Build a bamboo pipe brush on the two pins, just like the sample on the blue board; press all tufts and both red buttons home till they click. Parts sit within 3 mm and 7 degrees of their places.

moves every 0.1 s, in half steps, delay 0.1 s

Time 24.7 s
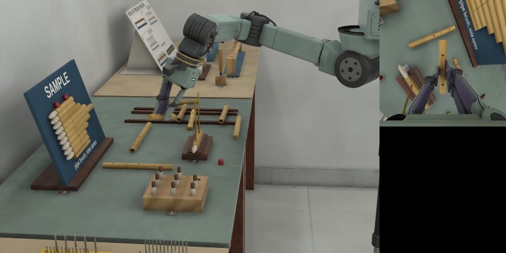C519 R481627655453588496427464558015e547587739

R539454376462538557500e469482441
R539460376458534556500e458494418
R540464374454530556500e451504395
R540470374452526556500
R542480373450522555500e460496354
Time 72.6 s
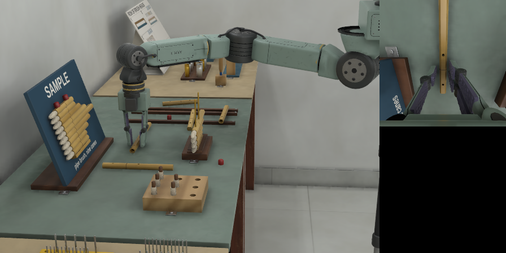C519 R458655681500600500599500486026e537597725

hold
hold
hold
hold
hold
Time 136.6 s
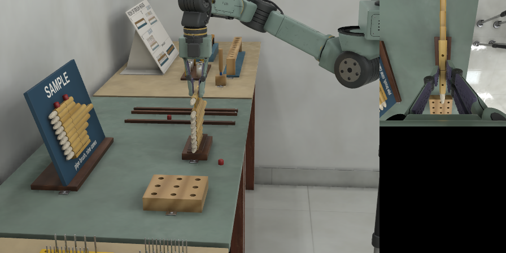C519 R503615668500600500599500486015e552576741

hold
hold
R500510500
R500518500
R500520500
R500518500
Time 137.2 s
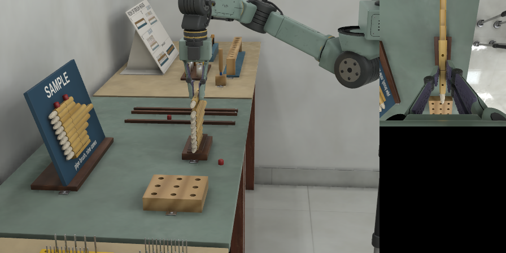C519 R503618668500600500599500486015e552577741

R500512500
R499506502500500500511
hold
R500500500
hold
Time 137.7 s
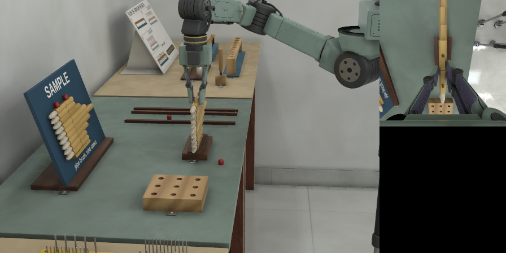C519 R503620668500600500599500486020e552578742

hold
hold
R500480500500500500506
R501460496
R509444486500494500500
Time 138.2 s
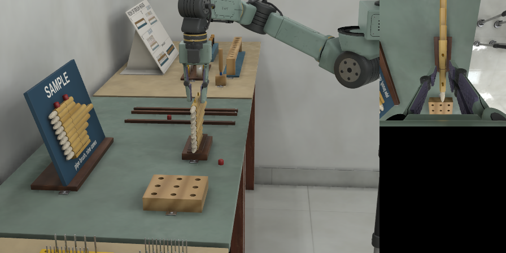C519 R503618668500600499599500486028e552577741

R519444468500486500500e491478476
R532468443500480500500e482486467
R544504420500476500500e475496460
R550548411502472501500e469514460
R546584418502474501500e465534465
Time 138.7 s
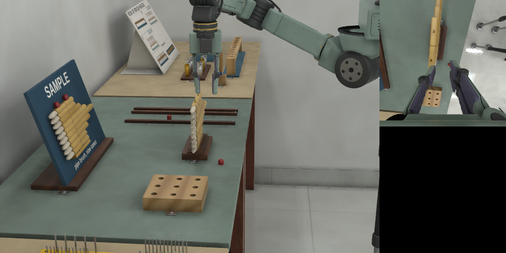C519 R510611654500600500600500503032e549573734

R535612438500484500500
R525624456498494499500
R515612475
R506588489
R503558499
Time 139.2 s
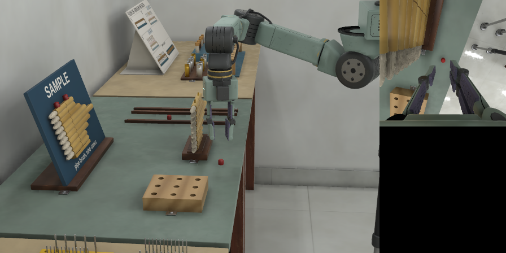C519 R518640641500600500599500513032e542583728

R502536501
R499520502
R497512501
hold
R500502500
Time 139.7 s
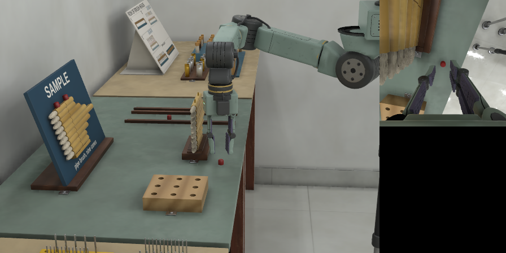C519 R518647641500600500599500512032e541588729

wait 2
R500514500e496514499
R500528500
R500534500
R502530501500500500495
R502522501
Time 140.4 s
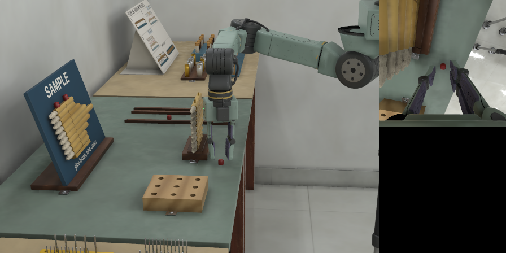C519 R518652641500600500599500512032e540591729

R500512500
R500506500
R500502500
hold
R500500500500500500473
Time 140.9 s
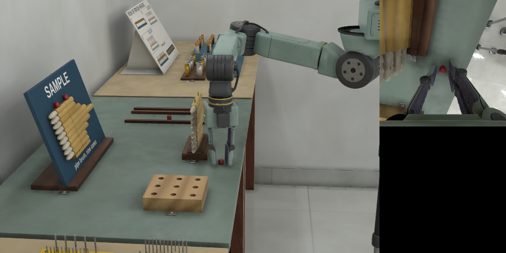C519 R518656641500600500599500512027e540592729

hold
hold
hold
hold
hold
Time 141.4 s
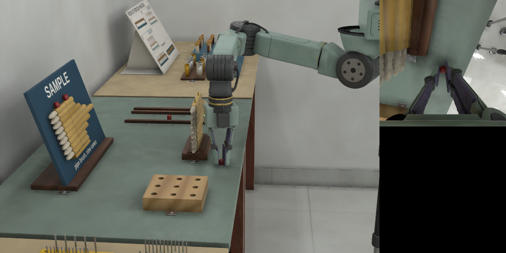C519 R518656641500600500599500512013e540592729

hold
hold
R500484500
R500466500
R497442501500502500500
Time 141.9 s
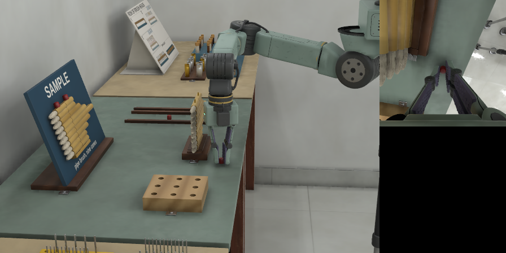C519 R518653641500600500599500512013e540592729

R497422503500506500500
R491400510500512500500
R484384516500516500500e515448499
R477380524501518498500e517450499
R470380532501518498500e519450500
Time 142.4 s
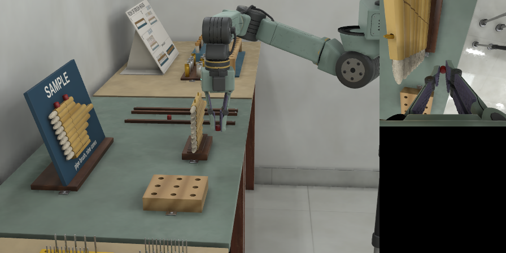C519 R516629644500600499600500503013e543581729

R461390542500518500500
R455402548502516501500
R454430550502514501500
R458464545502510501500
R468504532500506500500
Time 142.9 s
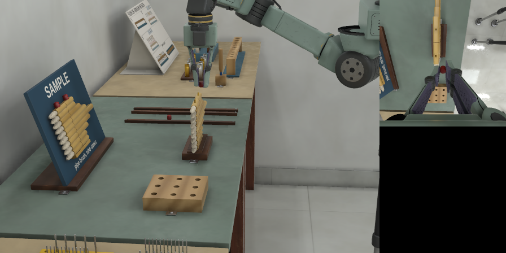C519 R505604655500600500599500489013e548569730

R481530519500504500500
R491540510
R497536503
R500530500
R500524500
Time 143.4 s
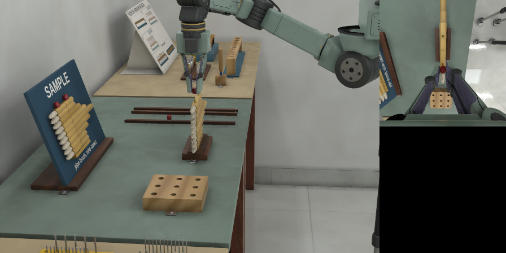C519 R501611659500600500599500486013e548572733

R500516500e495514503
R500512500
R500512500
R500510500
R500506500
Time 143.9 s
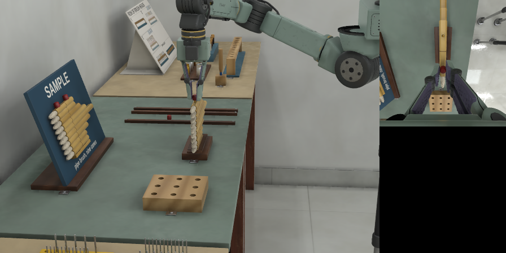C519 R501615659500600500599500486013e548575734

hold
hold
R500506500
R500510500
R500512500
R500512500
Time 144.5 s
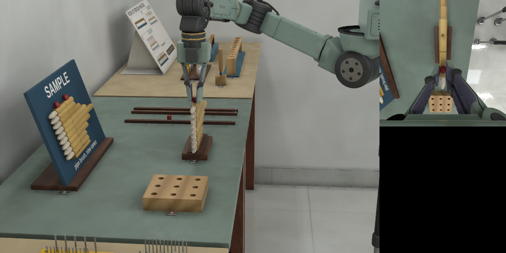C519 R501617659500600500599500486013e548576734

hold
hold
R500506500
R500502500501500498515
hold
R500500500
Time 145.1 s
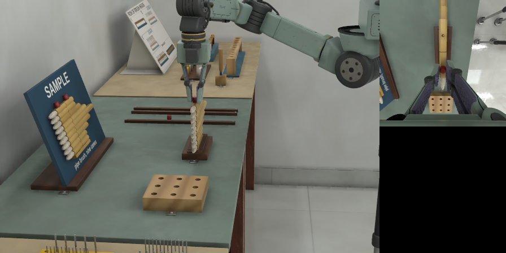C519 R501617659500600500599500486016e548576734

hold
hold
hold
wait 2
R500480500500500500504
R499462504
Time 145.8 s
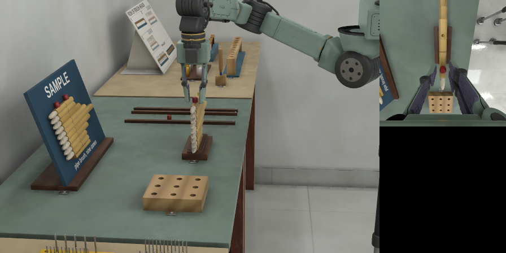C519 R501617659500600500599500486028e548576734

R496456518
R491462539
R479476575
R474492605e533512553
R469508625e535524560
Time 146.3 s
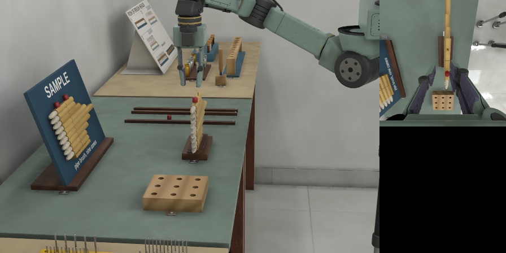C519 R498607671500600500599500486032e551572737

R468520628e538522557
R467530630e546502551
R468534628e542502544
R469540627
R468548622
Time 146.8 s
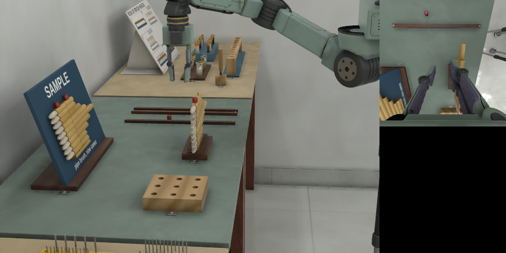C519 R490614705501600499599499486032e562576751

R469558620
R470564616
R472576609
R475584595
R482584566
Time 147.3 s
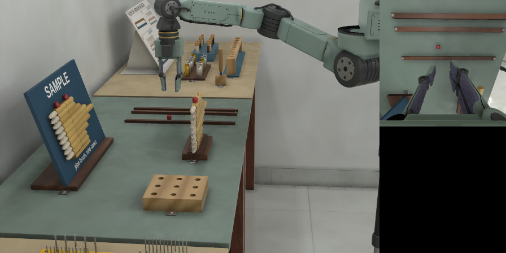C519 R482631735501600499599499486032e567585759

R491574535
R496554513
R499536504
R499520497
R501512498
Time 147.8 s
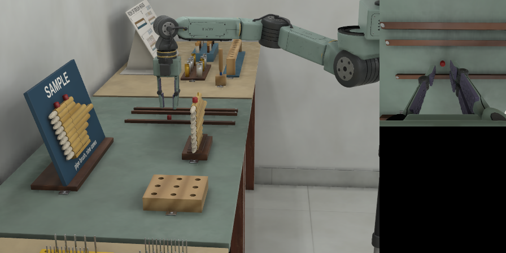C519 R480646743501600500599499486032e568594762

hold
R500502500
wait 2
R500514500
R500528500
R500534500
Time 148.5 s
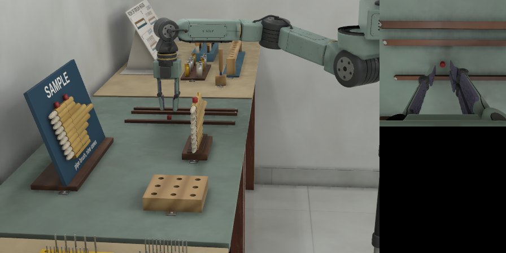C519 R480648743500600500599500486032e568595762

R500530500500500500495
R500522500
R499514502
hold
hold
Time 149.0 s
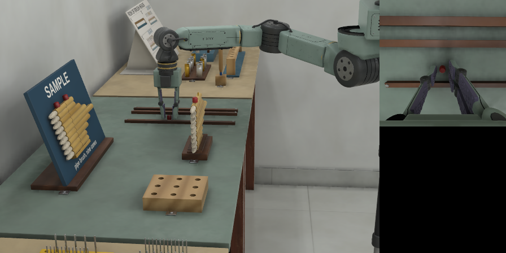C519 R480655743501600500599499486027e568598763

R500500500499500502473
hold
hold
hold
hold
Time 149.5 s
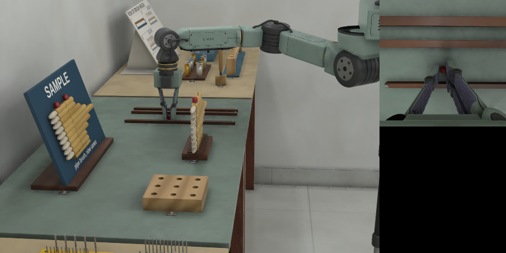C519 R480656743500600500599500486013e568598763

hold
hold
hold
R500484500
R501466498
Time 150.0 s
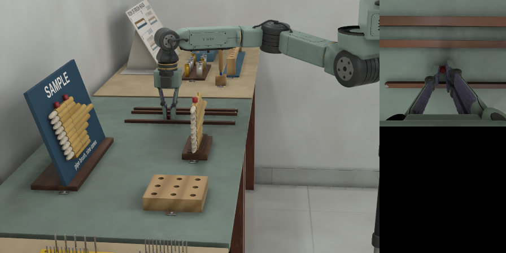C519 R480655743500600500599500486012e568598763

R504440487e497474495
R509418472e496464492
R518402447e497450489
R528394423e496448486
R533400406501500498500e494448481
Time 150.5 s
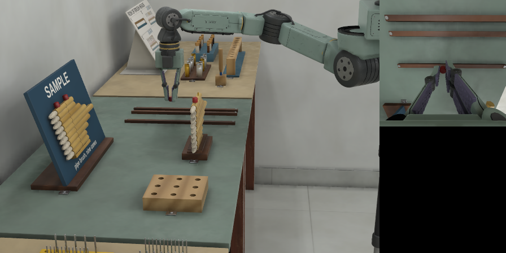C519 R483635734499600500599501486012e569590762

R536412398
R538420391
R540426387
R542434379
R543442375
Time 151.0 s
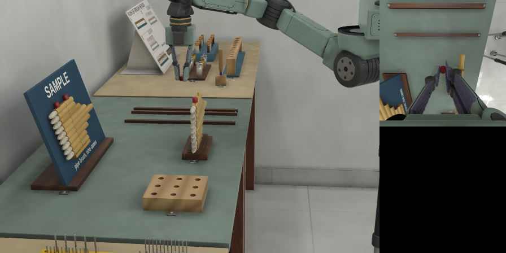C519 R493613706500600500599501486012e566576755

R542456379
R540472387e471476459
R531498411e474494470
R518522445
R509536473
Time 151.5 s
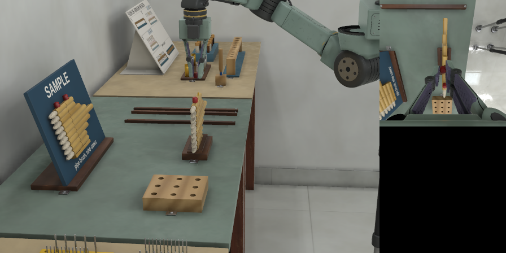C519 R503606678500600501599500486012e560568745

R503536491
R500530500
R499522502
R499518502
R500514500
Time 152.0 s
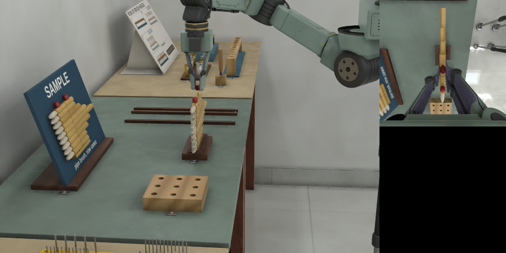C519 R504613676500600500599500486012e559571745

R500510500
R500510500
hold
hold
hold
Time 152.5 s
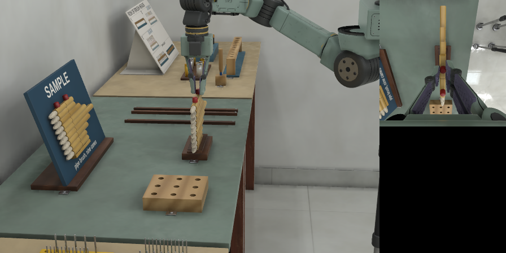C519 R504616676500600500599500486012e559572746

R500506500
R500510500
R500512500
R500512500
hold
hold
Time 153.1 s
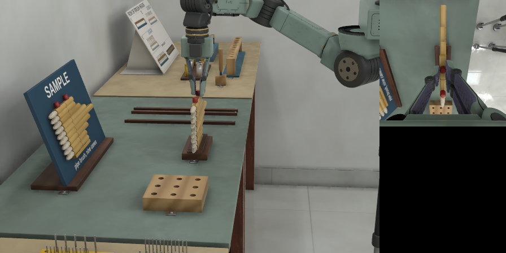C519 R504617676500600500599500486012e559573746

R500506500
R500502500500500500516
hold
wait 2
R500498500
hold
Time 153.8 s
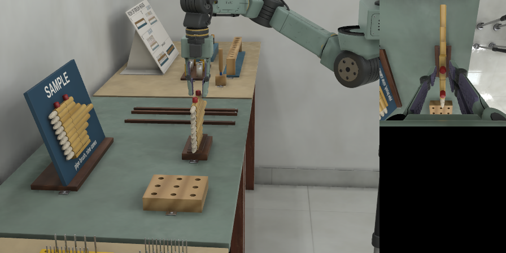C519 R504617676500600500599500486028e559573746

R500496500500500500504
R500476500
R501452498500500500540
R512436489500500500538
R527432477
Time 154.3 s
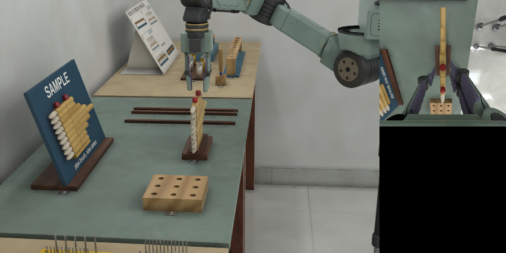C519 R504612676500600500599500486037e559570745

R544438464e502470480
R556450451
R564464446
R564472446
R552482456
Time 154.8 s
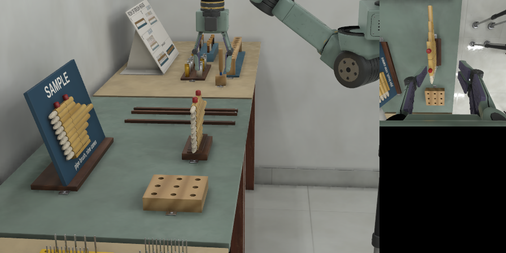C519 R516597666499600500599501486070e561562740

R535492470
R516496484
hold
R500500500
hold
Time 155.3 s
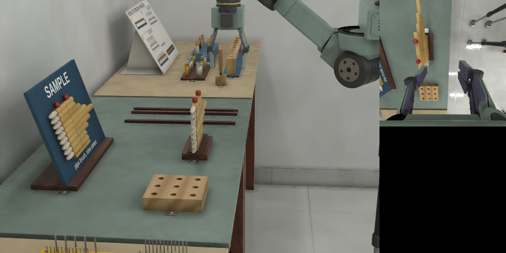C519 R524594659499600500599501486070e561558738

hold
hold
hold
hold
hold
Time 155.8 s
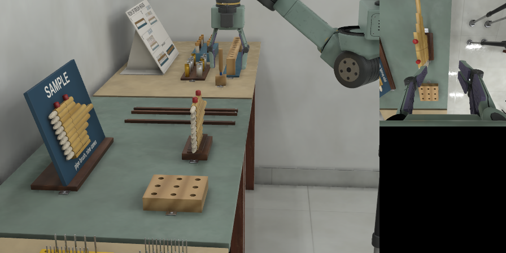C519 R524594659500600500599500486070e561558738

hold
hold
hold
hold
hold
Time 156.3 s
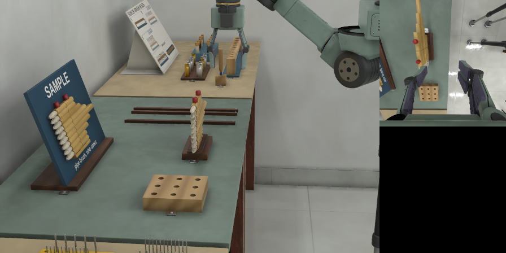C519 R524594659500600500599500486070e561558738

done
